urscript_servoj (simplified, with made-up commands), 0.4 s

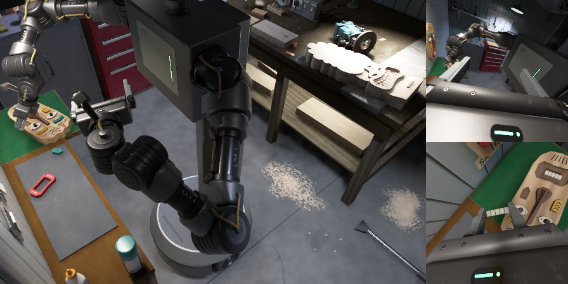R joints 81 53 -107 104 -63 -43 -8, 552 -441 132, 44 -31 -84, -57 -82 0, 48. L joints 55 47 -21 126 -50 47 -83, 359 131 549, -35 -94 -7, -93 34 12, 110. Torso joints 816. Base. Camera 534 790 1056, -42 -53 -74, -79 61 0
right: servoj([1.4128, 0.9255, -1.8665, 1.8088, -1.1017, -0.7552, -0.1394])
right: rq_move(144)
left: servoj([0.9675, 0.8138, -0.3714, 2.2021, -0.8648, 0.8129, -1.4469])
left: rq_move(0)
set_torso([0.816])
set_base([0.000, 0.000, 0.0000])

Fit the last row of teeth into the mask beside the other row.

right: servoj([1.4102, 1.0186, -1.8673, 1.6700, -1.1112, -0.6926, -0.0640])
right: rq_move(167)
left: servoj([0.9698, 0.8133, -0.3713, 2.2008, -0.8652, 0.8137, -1.4453])
set_base([0.000, 0.000, 0.0001])
